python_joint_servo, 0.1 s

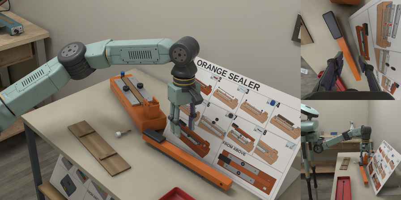R joints 11 115 88 59 66 99 37, 665 -443 962, -2 -11 -99, 94 -35 2, 44. Torso joints 531. Base. Camera -86 -970 1630, 63 56 -53, 68 -73 3
arm.servo_j([0.186, 2.011, 1.531, 1.033, 1.147, 1.722, 0.646])
arm.gripper.move(0.044)
torso.move(0.531)
base.move(0.000, 0.000, 0.000)

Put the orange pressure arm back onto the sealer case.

arm.servo_j([0.294, 1.998, 1.576, 0.955, 1.166, 1.688, 0.479])
